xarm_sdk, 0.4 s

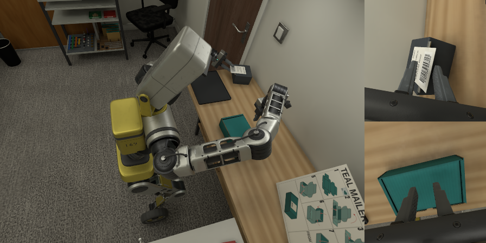R 536 -60 162, 0 0 -100, 1 -100 0, 28. L 632 436 85, 72 -60 -35, -36 12 -93, 28. Base. Camera -23 -491 919, 21 55 -81, 96 -27 7
right.set_servo_cartesian([535.9, -60.5, 162.5, -179.8, 0.1, 0.7])
right.set_gripper_position(214)
left.set_servo_cartesian([631.7, 435.8, 84.5, -111.0, -7.6, -127.1])
left.set_gripper_position(216)
base.move(0.0, 0.0, 0.0)

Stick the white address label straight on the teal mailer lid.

right.set_servo_cartesian([535.9, -60.6, 162.4, -179.8, 0.1, 0.7])
left.set_servo_cartesian([631.7, 435.9, 84.6, -111.0, -7.6, -127.0])
left.set_gripper_position(48)
base.move(0.0, 0.1, 0.0)
